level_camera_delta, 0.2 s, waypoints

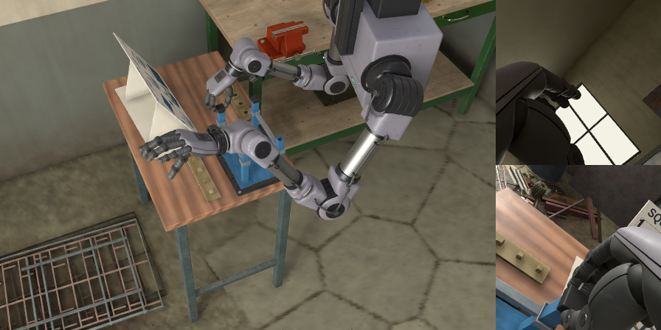R -84 1377 1426, 0 100 0, -90 0 -43, 21, tips 15 29 124, 22 65 125, 5 65 125, -12 42 56, -28 39 51. L -204 1039 884, -76 43 -49, 43 90 11, 96, tips 15 12 123, 26 -105 124, 5 -106 125, -16 -106 122, -40 -102 103. Base. Camera 1569, 1 76 65, 100 -1 0

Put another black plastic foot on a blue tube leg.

R499508500500500500485t504532487i498482494m500484493r500500501l500500501 L500500500 B500500500
